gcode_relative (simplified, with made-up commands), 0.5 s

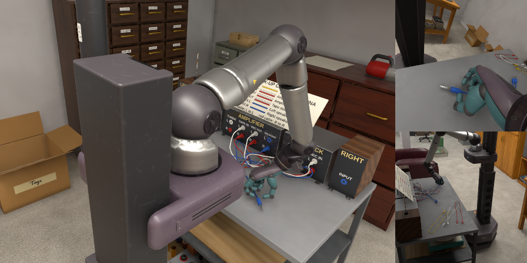R 426 30 13, -13 -9 -99, -61 79 0, 14, tips 17 27 106, 17 67 108, 6 43 74, -10 40 66, -21 39 59. Base. Camera -344 -416 697, 63 62 -46, 72 -69 6

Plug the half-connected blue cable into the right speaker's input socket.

G91 G1 X-1.0 Y-0.9 Z-10.9 A0.0 B0.0 C0.0 S14.0
